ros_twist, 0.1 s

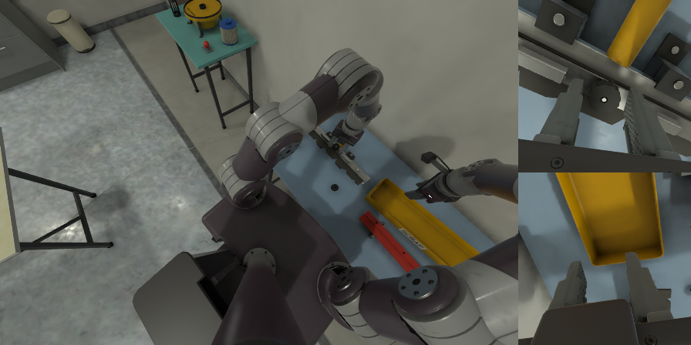R 485 -207 162, 21 0 -98, -97 14 -21, 42. L 493 94 84, 0 0 -100, 16 -99 0, 42. Base. Camera -18 41 734, 26 28 -93, 73 -69 0

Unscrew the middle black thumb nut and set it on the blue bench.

right_twist: {linear: {x: 0.000, y: 0.000, z: 0.000}, angular: {x: 0.00, y: 0.00, z: 0.00}}
right_gripper: {position: 0.042}
left_twist: {linear: {x: 0.000, y: 0.000, z: 0.000}, angular: {x: 0.00, y: 0.00, z: 0.00}}
left_gripper: {position: 0.042}
cmd_vel: {linear: {x: 0.000, y: 0.000}, angular: {z: 0.00}}
